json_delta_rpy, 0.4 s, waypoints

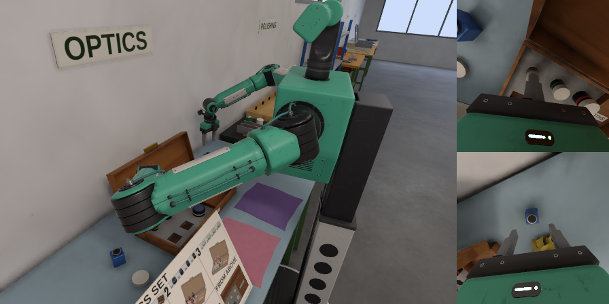R 551 -392 131, 1 0 -100, -34 -94 -1, 68. L 533 215 72, 0 0 -100, 18 -98 0, 0. Base. Camera 46 898 829, 25 -84 -48, -95 -32 6

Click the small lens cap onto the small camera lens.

{"right": {"position": {"x": 2.2, "y": 1.2, "z": -0.6}, "rotation": {"roll": 0.0, "pitch": 0.2, "yaw": 0.0}}, "left": {"position": {"x": -0.5, "y": 0.7, "z": -12.0}, "rotation": {"roll": -0.4, "pitch": 0.1, "yaw": 0.2}}, "base": {"forward": -0.1, "left": 0.0, "turn_left": 0.0}}
